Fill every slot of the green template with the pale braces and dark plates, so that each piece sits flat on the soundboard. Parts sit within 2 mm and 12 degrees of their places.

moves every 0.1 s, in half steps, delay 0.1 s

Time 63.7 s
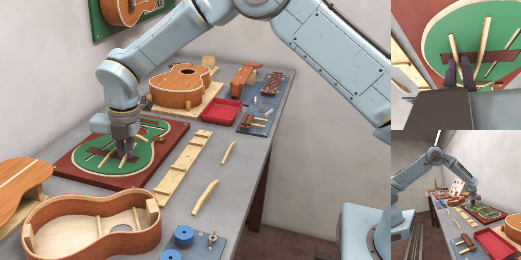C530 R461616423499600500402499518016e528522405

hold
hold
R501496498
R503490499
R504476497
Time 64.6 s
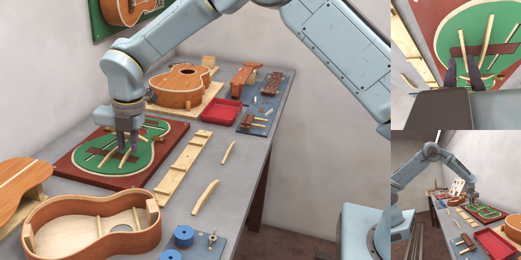C530 R466610420499600500402499520019e531517403

R597498438500516500500
R607498434500518500500
R611500431499518497500
R605502433499516497500
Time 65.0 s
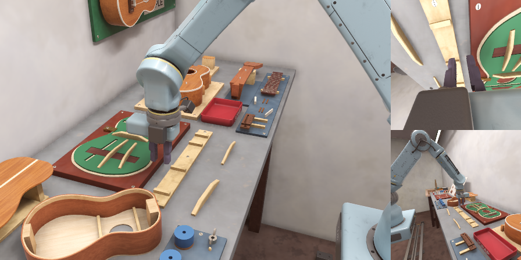C530 R487610407499600500405499532019e542503396

R595508441500514500500
R573518455500512500500
R548524470501508498500
R523524484
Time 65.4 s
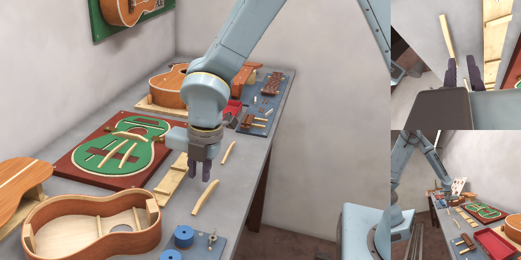C530 R506613395499600500409499541019e550495388

R510514494
R503506499
hold
hold
hold
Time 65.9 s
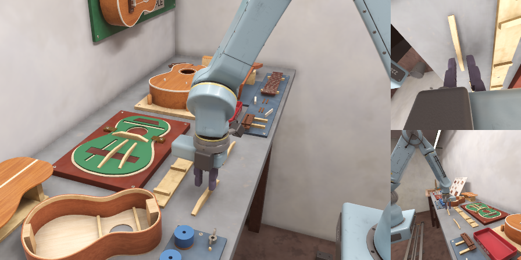C530 R508616394500600501409499542019e549495387

hold
R498508499
R498514499
R498520499
R500522500
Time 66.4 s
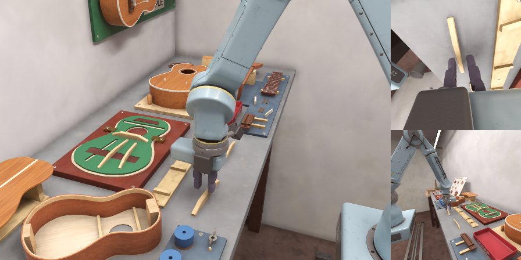C530 R507618394500600501409499542019e548496388

R500518500
R500510500
hold
hold
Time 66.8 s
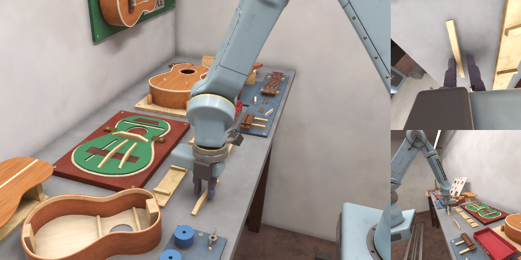C530 R507621394500600501409499542019e545498388

hold
R500500500500500500481
hold
hold
hold
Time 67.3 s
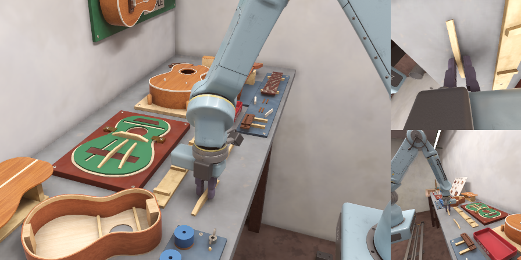C530 R507621394500600501409499542009e545498388

hold
hold
R499494502500502500500
R498484504
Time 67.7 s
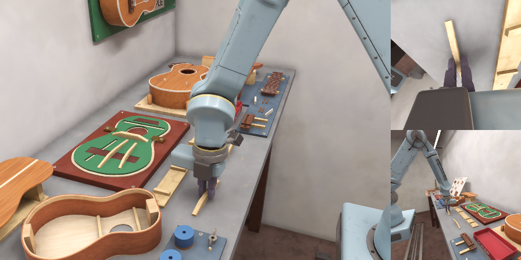C530 R507621394500600501409499542008e545498388

R490466517500510500500
R476444537500522500500
R462440561500538500500
R449458584500552500500
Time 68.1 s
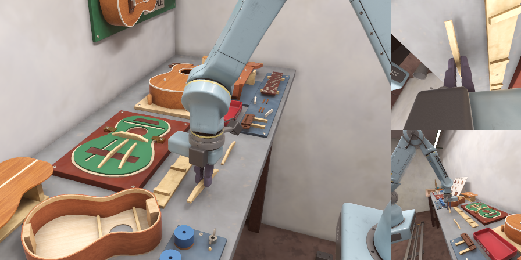C530 R505613398500600501413499550008e549495388

R436478600500562500500
R433494608500566500500
R433500608500566500500
R432502609500566500500
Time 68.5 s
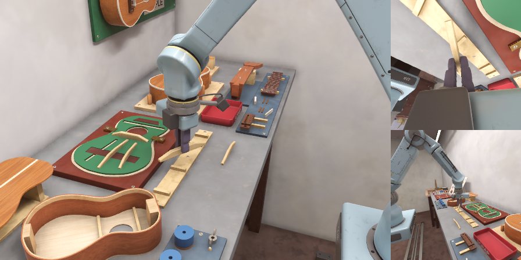C530 R492607418500600500443500582008e546500395

R432502609502568501500
R432502609502568501500
R435504604502564501500
R441508596502558501500
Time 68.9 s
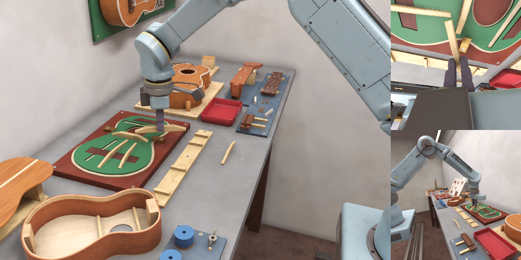C530 R477607442500600500492500600008e534514403

R448514581502550501500
R460526561502538501500
R476528537502522501500
R490520517502510501500
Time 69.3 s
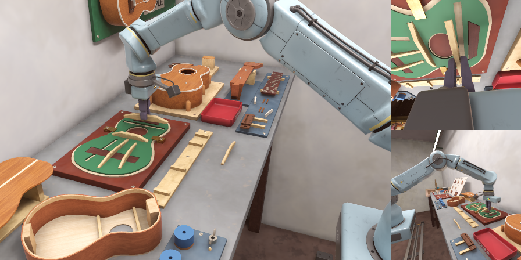C530 R466610460500600500529500596008e525532411

R497510505
hold
hold
hold
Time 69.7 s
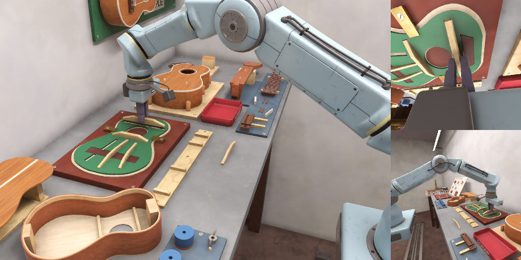C530 R464613462500600501533499594008e524536412

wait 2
R501502498
R499504497
R498506499
R500510500498500499500
R500508500
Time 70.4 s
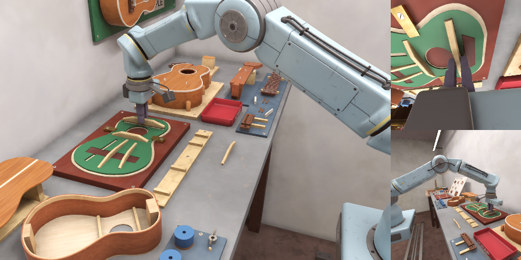C530 R464614462500600501533499594008e523536412

R500506500
hold
hold
hold
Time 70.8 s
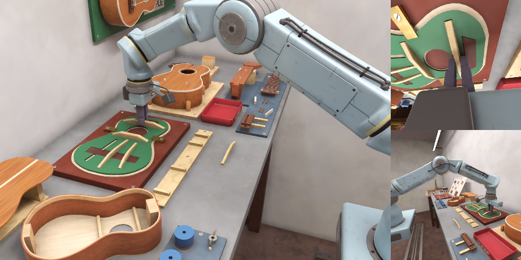C530 R464615462500600500533500594008e523537413

R500500500500500500510
R500500500500500500508
hold
hold
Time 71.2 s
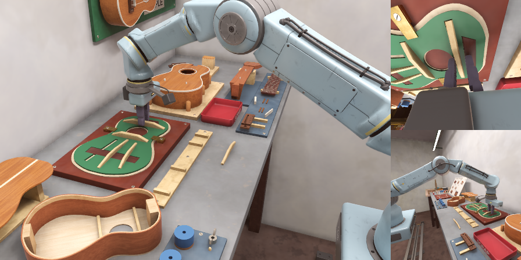C530 R464615462500600500533500594016e523537413

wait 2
R500496500
R499490497
R504478495500504500500
R514468494500512500500
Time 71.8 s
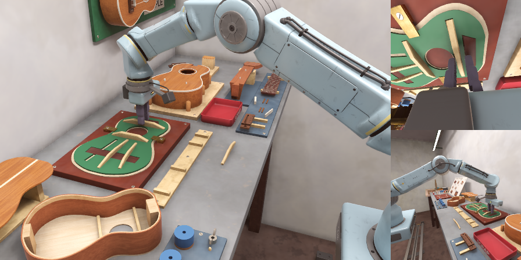C530 R464614461500600500534500594016e523537413

R536472489500528500500
R557486479500546500500
R581494470500566500500
R595496464500578500500e530424452
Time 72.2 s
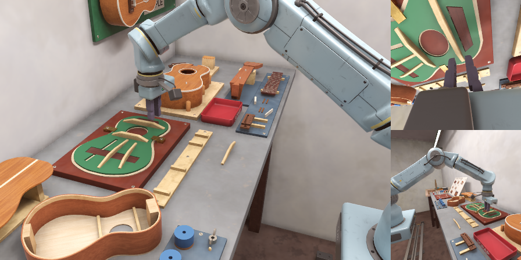C530 R474609458500600500557500582016e527527409

R602498463500582500500e529432449
R602498463500582500500
R605498462498584499500
R605498462498584499500
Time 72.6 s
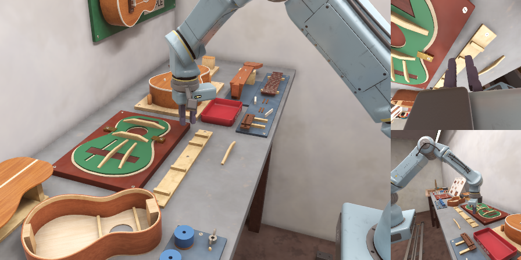C530 R496609450499600500594501533016e534511399

R598506463501580498500
R592512466501572498500
R568524475498554499500
R545532484498538499500
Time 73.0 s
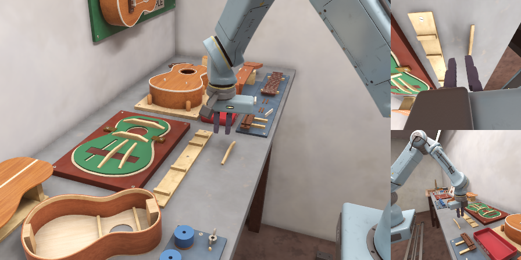C530 R517611442499600500597501477016e540503391

R521528493501518498500
R508518497501506498500
hold
R500502500
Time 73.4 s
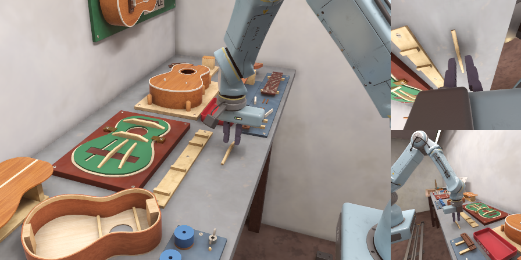C530 R521616441500600500594500465016e539503391

hold
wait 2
R501508498
R502514496
R502520496
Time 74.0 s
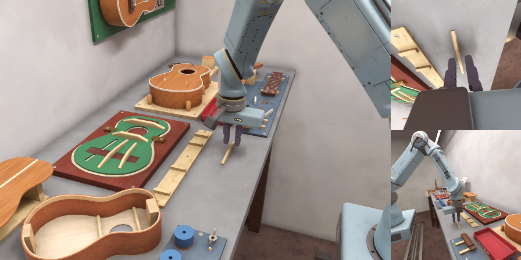C530 R521618440500600500594500465016e539504392

R501520498499500502500
R501516498
R500510500
hold
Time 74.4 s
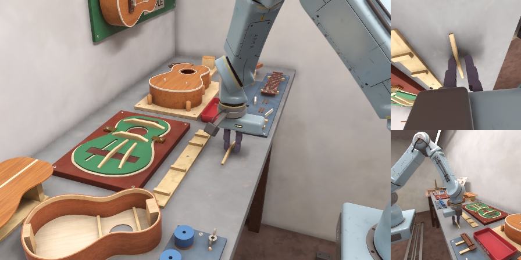C530 R521621440499600500594501465016e538505394

hold
hold
R500500500500498500484
hold
hold
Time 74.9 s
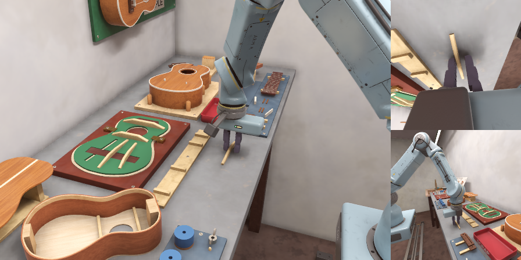C530 R521622440499600500594501466014e538506394

hold
hold
R498490499
R494476499500494500500
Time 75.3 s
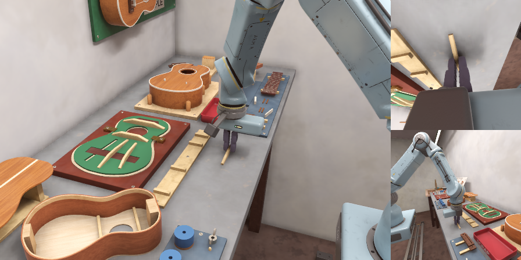C530 R521622440499600500594501466005e538506394

R479454497500478500500
R464438496500460500500
R446448492500440500500
R430468489500424500500
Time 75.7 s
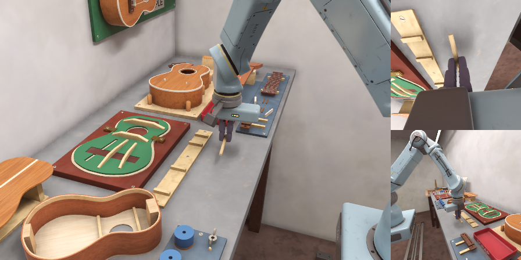C530 R517612439499600500598501482005e541502390

R419486488500414500500
R421498489500412500500
R417502487500408500500
R419502488500410500500
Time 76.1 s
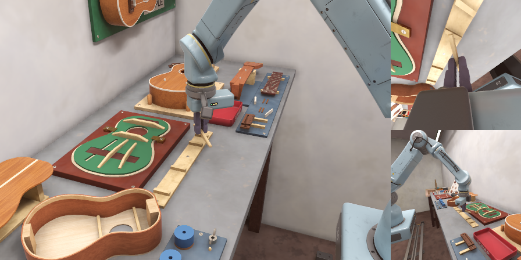C530 R500608437500600500590500543005e539503391

R419500488500410500500
R419502488500412500500
R417502487499410502500
R417502487499408502500
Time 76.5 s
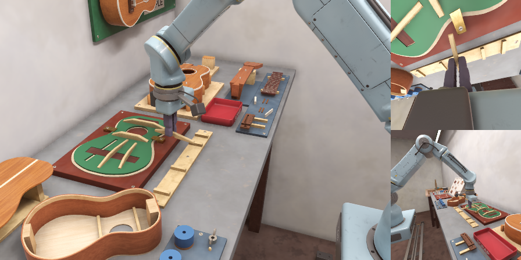C530 R483608434501600500543500590005e534509395

R419500488499410502500
R419500488500412500500
R421500489500410500500
R421502489499412502500
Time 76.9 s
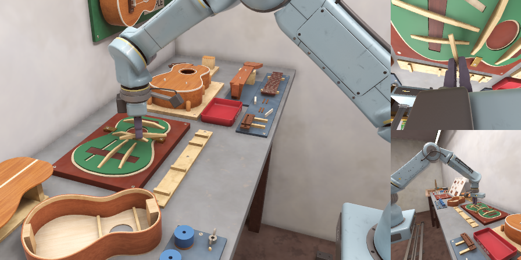C530 R465608431501600500475500597005e528518399

R421506489499414502500
R430512489499422502500
R447522490499438502500
R465528494501460503500
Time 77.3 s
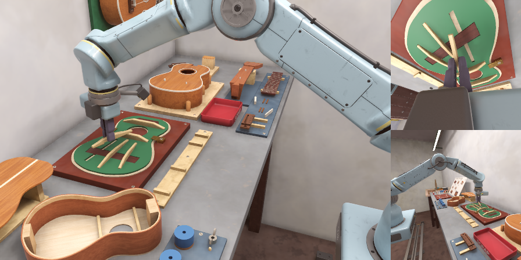C530 R448609429500600500423500563005e520531402

R481524498499480502500
R494514499500494500500
R500506500
hold
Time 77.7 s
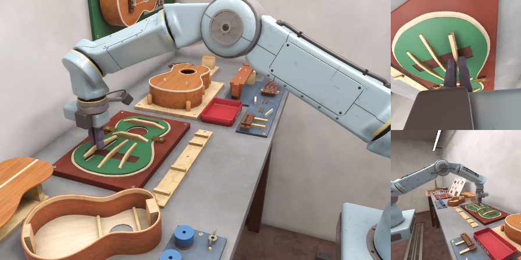C530 R443614428499600500412499547005e517537403

hold
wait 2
R502502501
R502504501
R501506503
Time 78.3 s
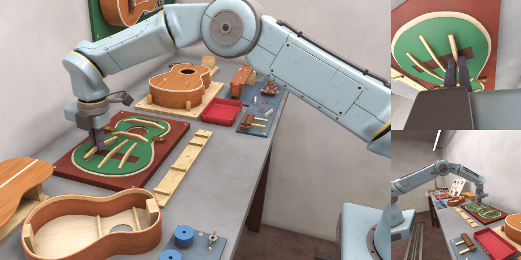C530 R444614428499600501412499548005e517537403

R501510503
R502510501
R500506500
hold
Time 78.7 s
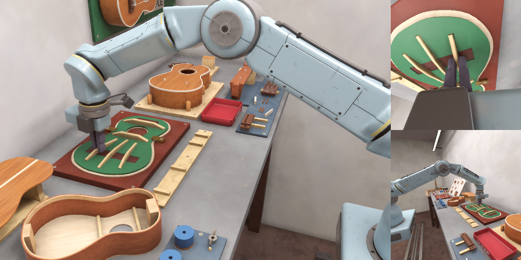C530 R444616428499600501412499548005e517538403

hold
hold
R500500500500500500516
hold
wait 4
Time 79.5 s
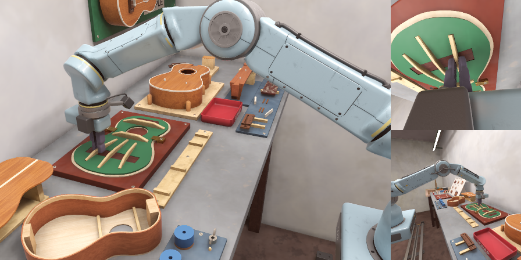C530 R444616428500600501412499548007e516538403

hold
hold
R501498498
R503494499
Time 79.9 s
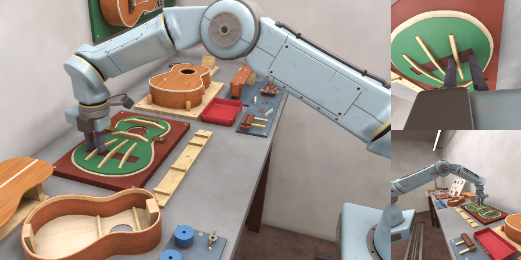C530 R444616428500600501412499548022e516538403

R503486499
R500476500
R500470500
R500470500
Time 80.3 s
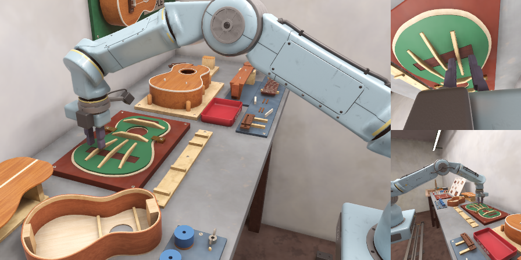C530 R444612428500600501412499548022e517536403

R500480500
R500492500
hold
R500500500
hold
R503494499500500500540
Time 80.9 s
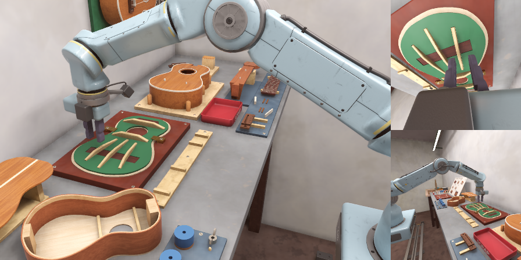C530 R444609428500600501412499548022e518535402

R508484502500500500540
R522464506500500500540
R541444511500500500540
R556432513
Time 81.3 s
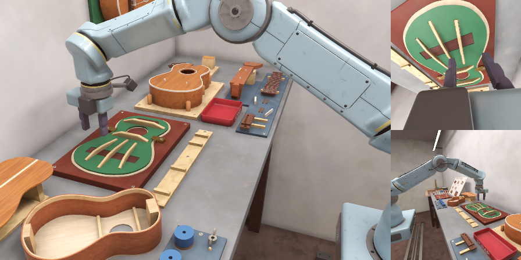C530 R447603429500600501412499548052e520531402

R564428515
R556440513
R542458509
R524478505
